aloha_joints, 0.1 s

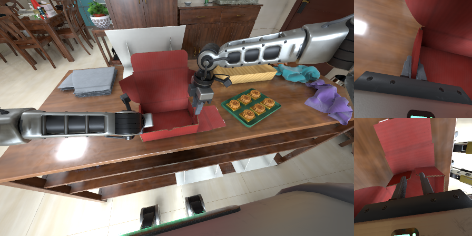R joints 102 41 -113 102 -82 71 -32, 446 -166 78, 0 6 -100, -100 1 0, 35. L joints 77 30 -104 117 -151 80 -82, 461 71 29, 65 -1 -76, -1 -100 0, 9. Torso joints 389. Base. Head -12 50. Camera 114 -15 438, 63 -13 -77, -20 -98 0
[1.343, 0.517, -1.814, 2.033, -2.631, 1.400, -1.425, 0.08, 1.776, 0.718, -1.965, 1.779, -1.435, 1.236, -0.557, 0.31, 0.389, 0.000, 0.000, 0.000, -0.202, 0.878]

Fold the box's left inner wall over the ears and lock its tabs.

[1.331, 0.516, -1.831, 2.025, -2.680, 1.395, -1.410, 0.00, 1.796, 0.827, -1.973, 1.784, -1.439, 1.277, -0.657, 0.40, 0.389, 0.000, 0.000, 0.000, -0.200, 0.878]
